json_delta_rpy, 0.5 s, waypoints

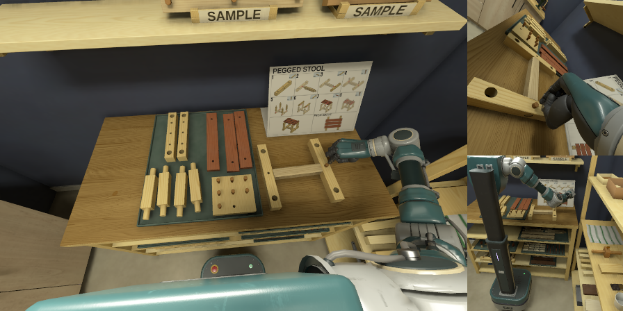R 451 -413 939, 17 20 -97, 18 96 23, 0, tips 21 44 81, 18 48 124, 6 44 74, -10 40 67, -23 38 60. Base. Head -4 59. Camera 120 -11 1583, 51 -3 -86, -7 -100 0

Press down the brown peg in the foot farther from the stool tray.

{"arm": {"position": {"x": 1.9, "y": -2.1, "z": -14.0}, "rotation": {"roll": 6.5, "pitch": 3.4, "yaw": 1.5}, "thumb": {"thumb_x": 0.5, "thumb_y": 0.2, "thumb_z": -0.2}, "index": {"index_x": 0.0, "index_y": 0.1, "index_z": 0.0}, "middle": {"middle_x": -0.5, "middle_y": -0.1, "middle_z": 0.3}, "ring": {"ring_x": -0.1, "ring_y": -0.6, "ring_z": 0.5}, "little": {"little_x": 0.9, "little_y": 0.3, "little_z": 0.6}}, "base": {"forward": -0.6, "left": 0.0, "turn_left": 0.0}}
